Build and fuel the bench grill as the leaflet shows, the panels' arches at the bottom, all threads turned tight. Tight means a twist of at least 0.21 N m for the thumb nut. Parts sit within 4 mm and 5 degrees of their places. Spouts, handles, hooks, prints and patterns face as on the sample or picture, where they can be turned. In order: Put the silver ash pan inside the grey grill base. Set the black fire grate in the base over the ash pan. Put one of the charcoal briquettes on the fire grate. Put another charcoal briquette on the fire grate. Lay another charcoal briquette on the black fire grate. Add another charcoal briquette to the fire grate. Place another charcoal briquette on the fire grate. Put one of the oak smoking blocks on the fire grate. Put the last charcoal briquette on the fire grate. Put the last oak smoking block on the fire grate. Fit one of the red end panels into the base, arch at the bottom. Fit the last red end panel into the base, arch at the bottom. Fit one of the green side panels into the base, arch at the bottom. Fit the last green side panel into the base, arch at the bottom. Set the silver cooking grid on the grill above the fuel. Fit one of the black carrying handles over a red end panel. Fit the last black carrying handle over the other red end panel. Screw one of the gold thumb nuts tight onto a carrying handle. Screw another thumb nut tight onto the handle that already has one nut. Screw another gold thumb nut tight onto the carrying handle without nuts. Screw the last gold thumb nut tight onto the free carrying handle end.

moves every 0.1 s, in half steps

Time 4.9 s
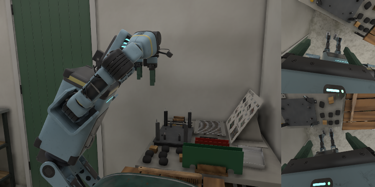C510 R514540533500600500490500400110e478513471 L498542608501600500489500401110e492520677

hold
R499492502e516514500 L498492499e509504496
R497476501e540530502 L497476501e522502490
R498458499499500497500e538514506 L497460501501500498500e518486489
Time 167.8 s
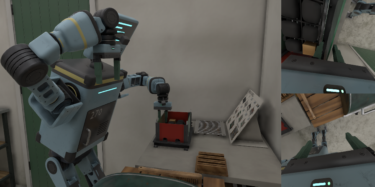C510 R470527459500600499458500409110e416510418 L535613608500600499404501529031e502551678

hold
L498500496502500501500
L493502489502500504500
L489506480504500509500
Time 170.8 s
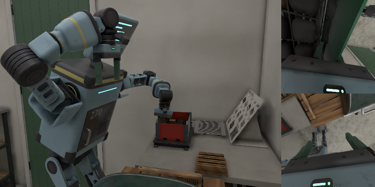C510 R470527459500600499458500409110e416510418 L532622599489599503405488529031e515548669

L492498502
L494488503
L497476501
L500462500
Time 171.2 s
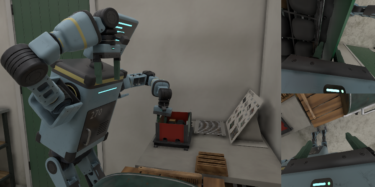C510 R470527459500600499458500409110e416510418 L531619600489599503405488529031e514548670

L500450500
L500446500
L498444499
L500446500499500502500
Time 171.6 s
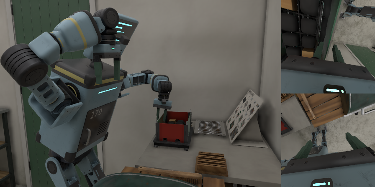C510 R470527459500600499458500409110e416510418 L531606600489599503405489529031e512547671

L502446501
L506448501500498500500
L512450503500494500517
L530458508497484501500
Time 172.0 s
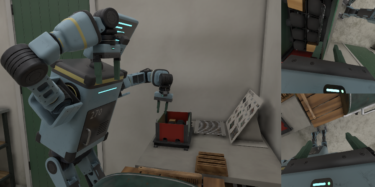C510 R470527459500600499458500409110e416510418 L532597600489599503405489527036e512545671

L548468513496474500500
L562478517495468497500
L568482518495464497500
L571486520495462497500
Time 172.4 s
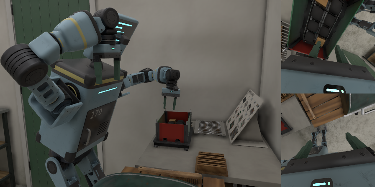C510 R470527459500600499458500409110e416510418 L544591603490599496401490506048e511545672

L574490520495462497500e506492497
L574492520496462495500e510490494
L571494520498462496500e511492493
L571496520498462496500e510494490
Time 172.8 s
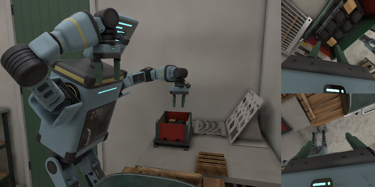C510 R470528459500600499458500409110e416510418 L560589608494599491403492478048e512543671

L574496520497462494500e513492489
L573498521497462494500e513492489
L572500523497462494500
L575498522497462494500
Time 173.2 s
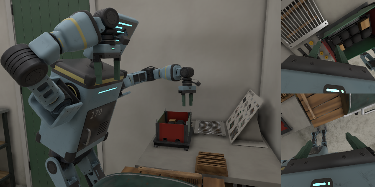C510 R470527459500600499458500409110e416510418 L578588613502599487415495448048e516541668

L573502521499462495500
L573508521499462495500
L573510521500462493500
L572516523500462493500
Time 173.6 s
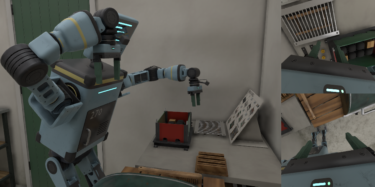C510 R470527459501600499458500409110e416510418 L592590617508599487430496429048e520540663

L574522524500462493500
L574534524500462493500e528496468
L572546523501462494483
L569564521501464494500
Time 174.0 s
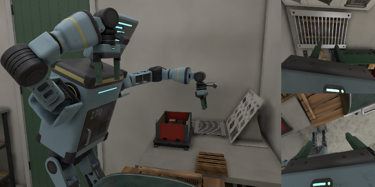C510 R470527459501600499458500409110e416510418 L609598622516598491456499410034e527540656

L560582520501468494507
L544592516500476496500
L529588510501486498500
L513574505501492498500
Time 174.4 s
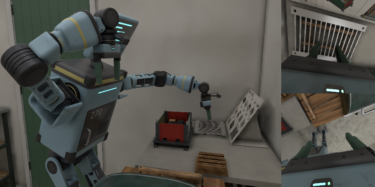C510 R470527459501600499458500409110e416510418 L618617625519598494470500405048e533547647

L504550500
L502526501
L500510500
hold
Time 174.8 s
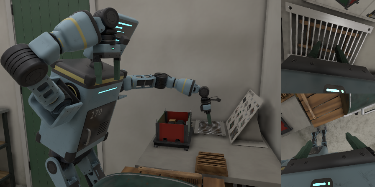C510 R470527459501600499458500409110e416510418 L618622625520598494471500404048e534551646

hold
L500500500
hold
L500502500
L500512500e503498495
L501524498
L501538498
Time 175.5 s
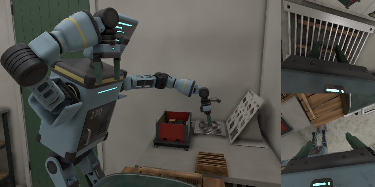C510 R470527459501600499458500409110e416509418 L618624625520598494471500404048e534551645

L500548500
L500538500
L500524500
L500510500
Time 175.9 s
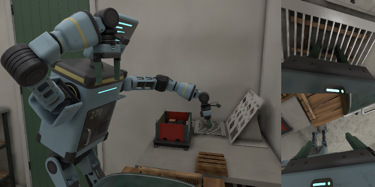C510 R470527459500600499458500409110e416509418 L619632625520598494471500404048e535555643

hold
L500500500
L500500500500500500460
L500500500500500500460
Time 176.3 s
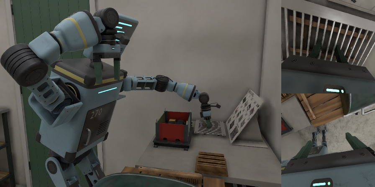C510 R470527459500600499458500409110e416509418 L619633625520598494471500404043e535555643

L500500500500500500460
L500500500500500500490
L500500500500500500490
L500500500500500500490
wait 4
L500490500
L500476500
L500450500
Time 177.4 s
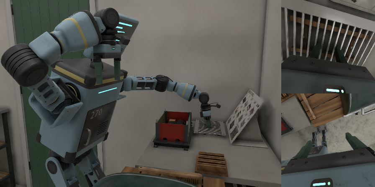C510 R470527459500600499458500409110e416510418 L618631625520598494471500404043e535554644

L501424498
L500398500e492458518
L498390499e490452517
L497388498e489452515
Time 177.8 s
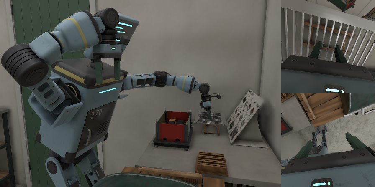C510 R470527459500600499458500409110e416510418 L618613625520598494471500404043e533546647

L492394493e489456512
L472404484
L449422473
L428440461
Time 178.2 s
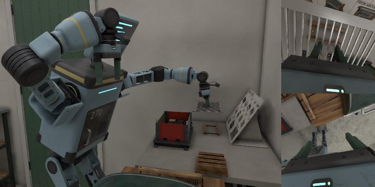C510 R470527459500600499458500409110e416510418 L613594622520598495471501404043e529539653

L417454452
L410470448
L406480446
L404486447e472504532
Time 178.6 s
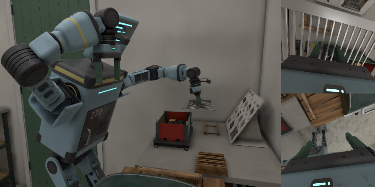C510 R470527459500600499458500409110e416510418 L594588612521598495471501404043e521539662

L405488448e476502526
L405494448e481504521
L405498445e487504515
L404502447e491502511
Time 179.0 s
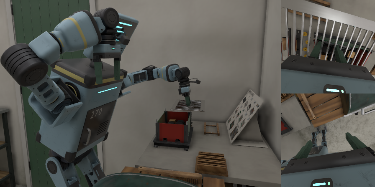C510 R470527459500600499458500409110e416509418 L577587603521598495471501404043e517540667

L405506448e497500505
L414516453e502500501
L423522458e506500497
L448526470e506502497
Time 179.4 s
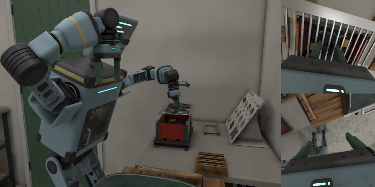C510 R470527459500600499458500409110e416509418 L556591592521598495471501404043e516540667

L471526483e506504497
L486516492e503502499
Le500498500
hold
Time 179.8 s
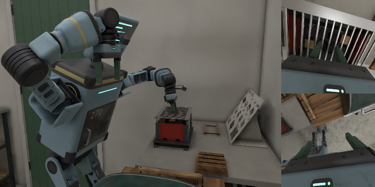C510 R470527459500600499458500409110e416509418 L552596589520598494471500404043e517540666

hold
hold
L500496500
hold
hold
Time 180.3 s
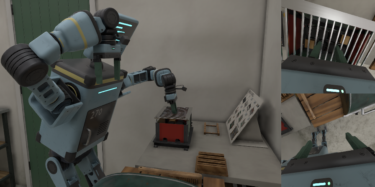C510 R470527459500600499458500409110e416509418 L552596589520598494471500404043e517540666

L498502499
L500508500
L499512502
L500510500
